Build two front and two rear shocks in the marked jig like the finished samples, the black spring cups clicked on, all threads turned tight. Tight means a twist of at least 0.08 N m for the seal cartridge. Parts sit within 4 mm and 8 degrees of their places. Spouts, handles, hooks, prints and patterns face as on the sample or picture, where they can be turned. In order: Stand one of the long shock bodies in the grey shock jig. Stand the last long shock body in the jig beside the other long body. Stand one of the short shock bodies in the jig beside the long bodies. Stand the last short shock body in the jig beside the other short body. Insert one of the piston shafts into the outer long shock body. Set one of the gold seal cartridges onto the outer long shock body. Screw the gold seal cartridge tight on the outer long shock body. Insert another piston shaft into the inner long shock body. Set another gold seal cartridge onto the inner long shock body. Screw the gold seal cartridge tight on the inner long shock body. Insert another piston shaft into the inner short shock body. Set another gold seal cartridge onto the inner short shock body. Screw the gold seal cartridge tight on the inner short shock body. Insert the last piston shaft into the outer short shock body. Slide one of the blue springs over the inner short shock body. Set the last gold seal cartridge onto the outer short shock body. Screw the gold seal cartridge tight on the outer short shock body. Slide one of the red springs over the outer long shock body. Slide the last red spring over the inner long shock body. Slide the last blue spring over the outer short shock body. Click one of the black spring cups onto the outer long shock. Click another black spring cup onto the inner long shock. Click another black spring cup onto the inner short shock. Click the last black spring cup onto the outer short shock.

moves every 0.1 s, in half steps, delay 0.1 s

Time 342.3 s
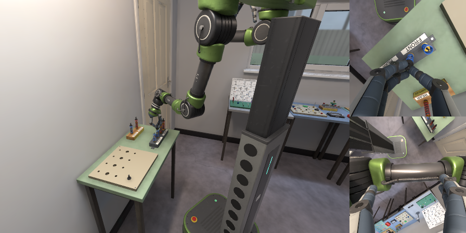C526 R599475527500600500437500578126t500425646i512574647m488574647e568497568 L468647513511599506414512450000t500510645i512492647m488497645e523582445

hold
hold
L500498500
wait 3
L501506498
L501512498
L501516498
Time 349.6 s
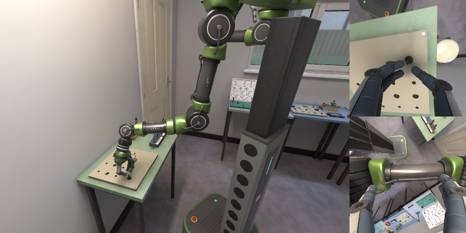C526 R599475527500600500437500578126t500425646i512574647m488574647e568497568 L438662414506599510450512414014t500516646i512484647m488485647e527585423

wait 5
L502504499499502502500
L504514499499506502500
L504526499499508502500
L504532499
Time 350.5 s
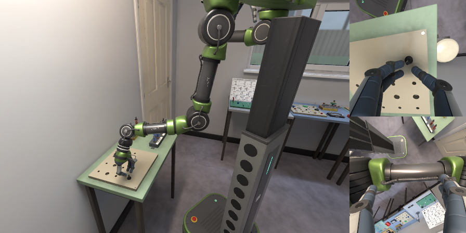C526 R599475527500600500437500578126t500425646i512574647m488574647e568497568 L438664414505599509448511415014t500516646i512484647m488485647e528585423

L502530499
L502520499
L502510499500500500500t500495500i500505500m500506500
hold
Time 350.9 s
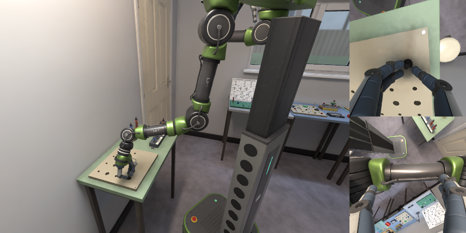C526 R599475527500600500437500578126t500425646i512574647m488574647e568497568 L438669414505599509447511416014t500516646i512484647m488485647e527585423

Lt500495500i500505500m500506500
Lt500494500i500506500m500506500
Lt500495500i500505500m500506500
Lt500499499i500501499m500501499
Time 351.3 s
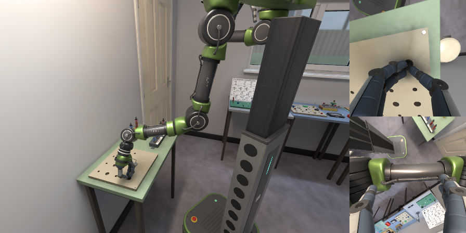C526 R599475527500600500437500578126t500425646i512574647m488574647e568497568 L438669414505599509447511416002t500510646i512490647m488492647e527585423

Lt500497498i500504498m500502498
hold
Lt500496498i500505498m500502499
Lt500496499
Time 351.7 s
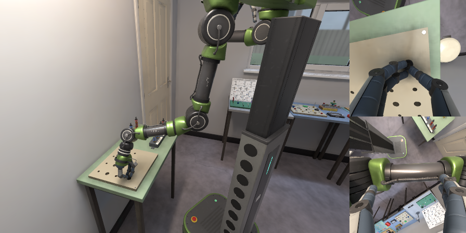C526 R598475527500600500437500578126t500425646i512574647m488574647e568497568 L438669414505599509447511416000t500509645i512490647m488495645e527585423

hold
hold
L502482499
L504466505500502500500
